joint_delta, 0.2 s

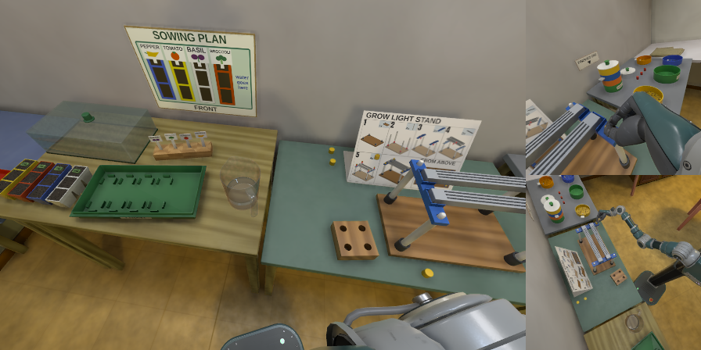R joints -10 41 101 67 47 -67 12, 124 -824 261, 76 -7 -65, -7 -100 4, 0, tips 18 38 125, 19 48 125, 6 43 66, -9 40 58, -21 40 53. Torso joints 783. Base. Head -15 52. Camera 120 -14 737, 60 -16 -79, -26 -97 0

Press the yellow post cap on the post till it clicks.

R500494490494484495505500t499520492i502481490m500500499r500501499l500501499 T498 B500500500
